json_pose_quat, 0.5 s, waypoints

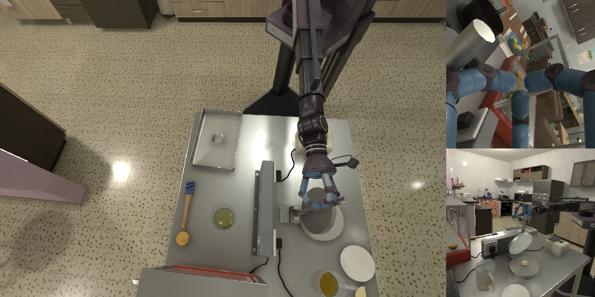R 712 672 295, 64 76 -11, 70 -52 50, 10, tips 0 -13 132, 11 6 133, -11 6 132. Camera 969 620 922, -23 -39 -89, -78 63 -7
{"arm": {"position": [0.712, 0.672, 0.295], "rotation": [0.114, -0.570, -0.479, -0.658], "gripper": 0.010, "thumb": [0.000, -0.013, 0.132], "index": [0.011, 0.006, 0.133], "middle": [-0.011, 0.006, 0.132]}}

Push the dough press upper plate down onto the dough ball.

{"arm": {"position": [0.670, 0.708, 0.273], "rotation": [0.093, -0.604, -0.484, -0.627], "thumb": [0.000, -0.013, 0.133], "index": [0.012, 0.007, 0.133], "middle": [-0.012, 0.006, 0.132]}}
